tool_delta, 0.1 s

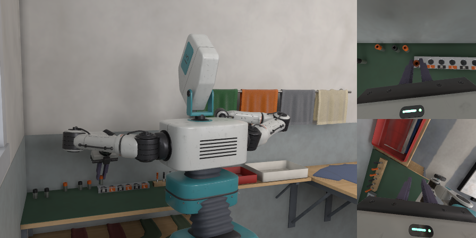R 202 438 1670, -5 99 13, 65 13 -75, 34. L -394 525 1673, -23 89 39, 87 1 50, 21. Base. Camera 609, 0 13 99, 100 -2 0

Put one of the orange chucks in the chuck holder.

R500500500 L497528498499500503480
